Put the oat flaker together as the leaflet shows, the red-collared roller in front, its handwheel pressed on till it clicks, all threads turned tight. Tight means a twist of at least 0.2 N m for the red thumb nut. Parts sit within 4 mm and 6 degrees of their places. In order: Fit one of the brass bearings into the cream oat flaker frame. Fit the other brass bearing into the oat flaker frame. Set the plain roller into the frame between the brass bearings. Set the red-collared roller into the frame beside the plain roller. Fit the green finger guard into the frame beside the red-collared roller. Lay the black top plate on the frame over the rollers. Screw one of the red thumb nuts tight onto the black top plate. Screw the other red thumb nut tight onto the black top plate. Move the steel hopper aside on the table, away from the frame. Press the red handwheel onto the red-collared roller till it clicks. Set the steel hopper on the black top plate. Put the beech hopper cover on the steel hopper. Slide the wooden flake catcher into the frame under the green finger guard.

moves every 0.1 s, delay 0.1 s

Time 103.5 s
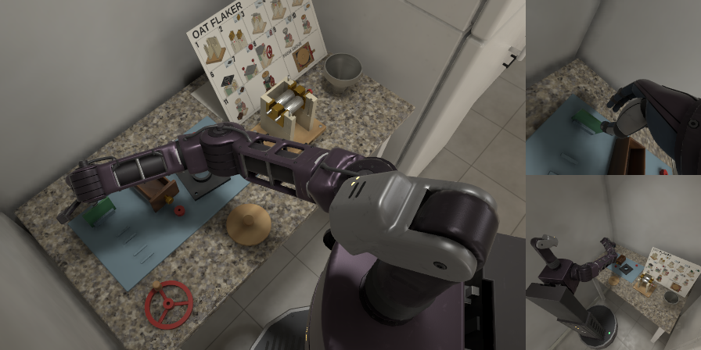C561 R398722356500600500430500571025t513521604i520558606m505559605r492534555l482532550e481672355

R500528498
R500524499
R501517499
R501509499
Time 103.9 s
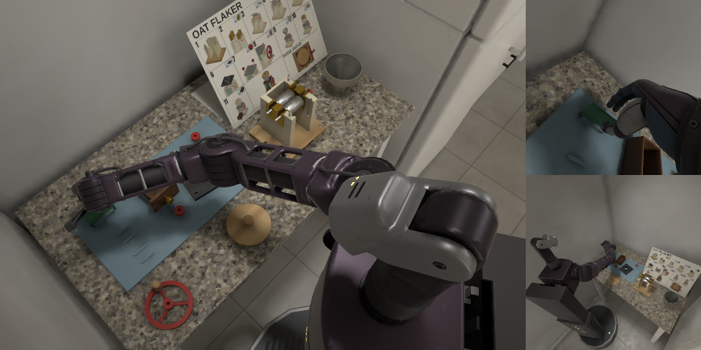C561 R398732356500600499429501571025t513521604i520558606m505559605r492534555l482532550e481676352

R501504499
hold
hold
Rt500504500i500493499m500496500
hold
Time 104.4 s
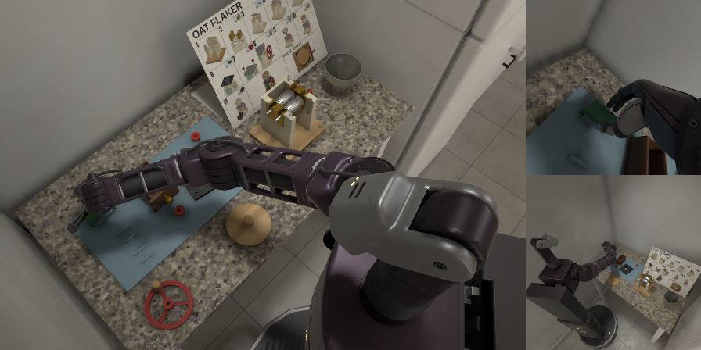C561 R398733356500600499429500571025t513521604i520558606m505559605r492534555l482532550e481676351

Rt500504500m500496500
Rt499503500i500496500m500496500
Rt499503500i500496500m500496500
Rt500503500m500496500
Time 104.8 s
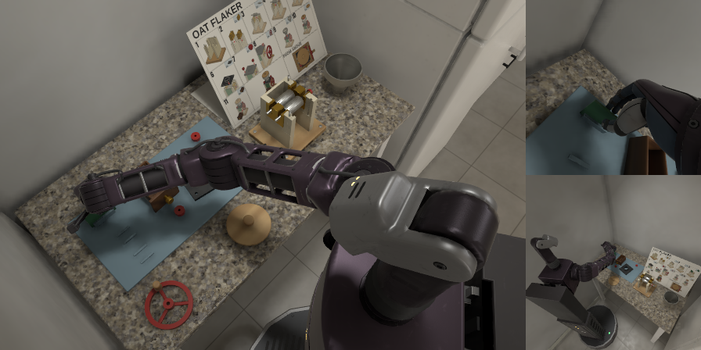C561 R398733356500600499429500571014t513525604i520550605m505553605r492534555l482532550e481676351

Rt500503500i500496500m500495500
Rt500504500i500496500m500495500
Ri500496500m500495500
Rt500504500i500495500m500495500
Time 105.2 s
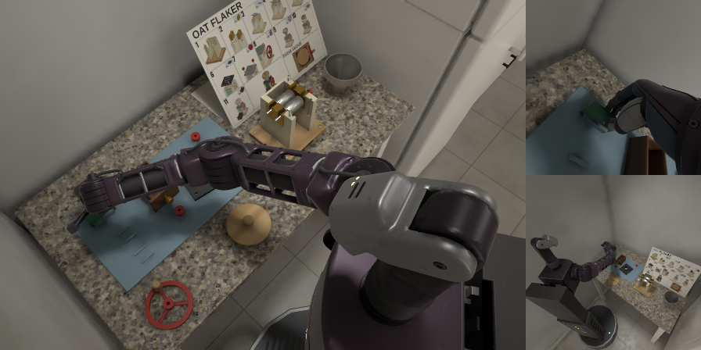C561 R398733356500600499429500571005t513529604i520546605m505548605r492534555l482532550e481676351

Rt500499500i500501500m500495500
Rt500503499i499498499m500499499
Rt501510497i499496498m499498498r500500498l501501499
Rt502516494i498493497m499496496l501500498
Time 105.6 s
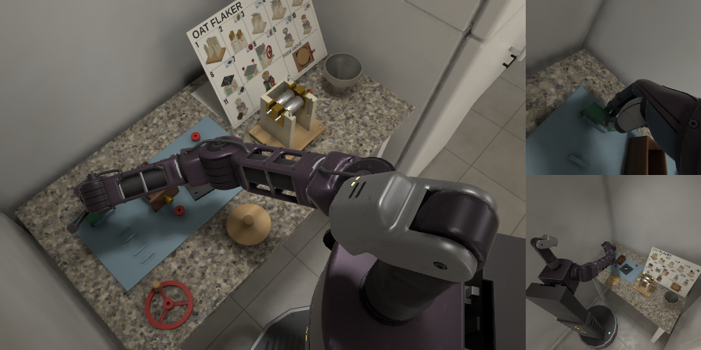C561 R398733356500600499429500571003t513529604i520545605m505545605r492534555l482532550e481676351

Rr500500497l501500498
Ri498492497m500494497l501500498
Rt501513496r500500498l501500498
Rr500500498l500500498
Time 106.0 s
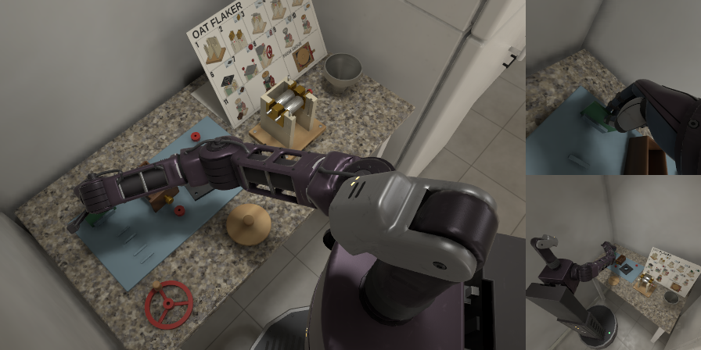C561 R398733356500600499429500571000t513532604i519545605m505545604r492534552l483533547e481676351

Rr500500498l500500498
R501498498
R501494498t501513495r500500498l500501498
R501487499
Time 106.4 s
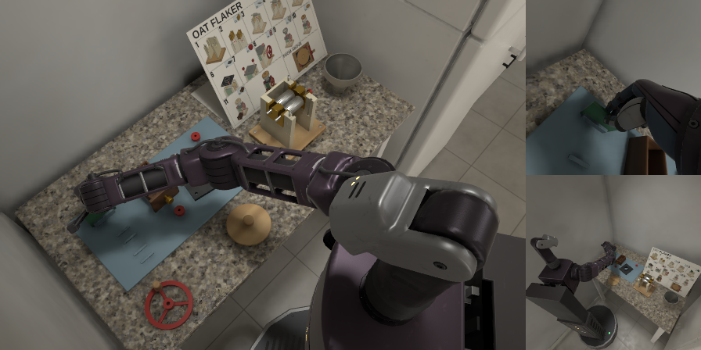C561 R398733356500600499429500571000t513531604i520544605m505545605r492534550l482533545e481676351

R501475499e500488510
R500467499r500501498l500501499
R500473499
R501485499
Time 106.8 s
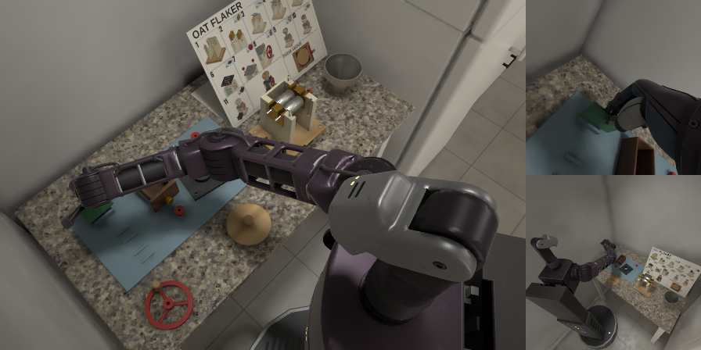C561 R398723356500600500429500571000t512532604i520544605m505545605r492534548l482534543e481671355

R501494499
Rt502513495r499501499
hold
R501499499
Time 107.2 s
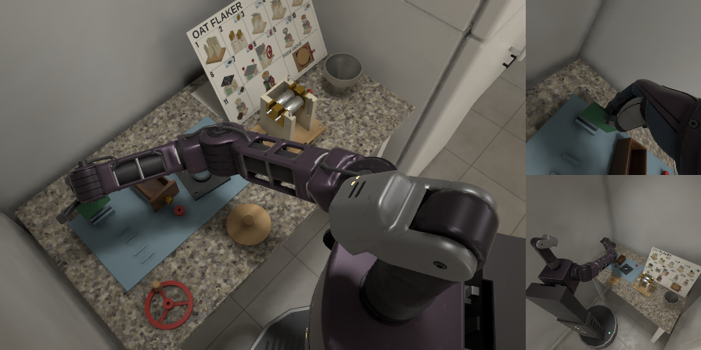C561 R398720356500600499429500571000t512532604i520544605m505545605r491535547l482535543e481671356

R502497501500499500500
R505488513500493500500
R511478525500487500500
R523470528500483500500
R533467523499482500500
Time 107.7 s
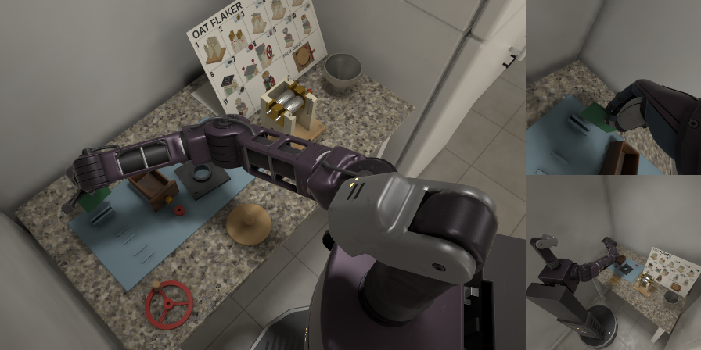C561 R401715363500600500421501562000t512532604i520544605m505545605r491535547l482535543e489668366

R540467517499482500500
R542468513499483500500
R544469511500483500500e545480533
R544470511500482500500
